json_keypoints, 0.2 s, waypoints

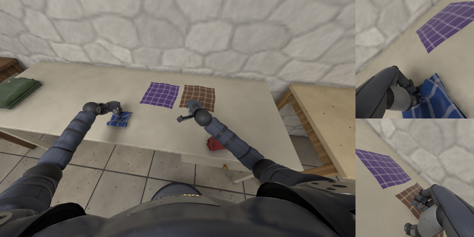R 574 -118 878, 34 3 -94, 94 8 34, 40, tips 15 19 125, 21 74 126, 4 74 125, -13 74 121, -28 77 109. L 639 333 822, 9 -2 -100, -97 23 -9, 0, tips 14 -39 126, 22 -49 125, 5 -49 125, -12 -47 122, -28 -49 109. Base. Head -5 55. Camera 122 -6 1453, 57 -5 -82, -9 -100 0
{"right": {"points": [533.8, -121.2, 990.5, 546.5, -120.0, 867.5, 602.4, -115.2, 887.8], "thumb": [15.0, 19.3, 124.6], "index": [21.0, 74.4, 125.5], "middle": [4.1, 73.8, 125.3], "ring": [-12.6, 74.3, 121.5], "little": [-27.9, 76.9, 109.5]}, "left": {"points": [628.6, 336.3, 941.0, 629.5, 335.8, 820.6, 648.8, 331.2, 822.4], "thumb": [14.4, -38.7, 125.5], "index": [22.1, -49.0, 125.1], "middle": [4.6, -49.4, 125.4], "ring": [-12.4, -47.0, 121.8], "little": [-27.5, -48.5, 109.3]}, "base": [0.0, 0.0, 0.000], "head": [-0.088, 0.959]}

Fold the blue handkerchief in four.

{"right": {"points": [532.4, -121.2, 989.7, 546.4, -120.2, 866.7, 603.0, -115.4, 888.2], "thumb": [14.8, 19.4, 124.6], "middle": [4.1, 73.7, 125.4], "ring": [-12.7, 74.2, 121.5], "little": [-27.8, 76.1, 109.4]}, "left": {"points": [621.6, 337.8, 935.0, 637.5, 333.8, 815.7, 656.5, 329.2, 820.1], "thumb": [15.3, -43.1, 123.5], "index": [21.0, -51.5, 124.7], "middle": [3.6, -53.4, 124.9], "ring": [-12.4, -54.6, 121.8], "little": [-28.5, -56.6, 109.8]}, "head": [-0.082, 0.959]}
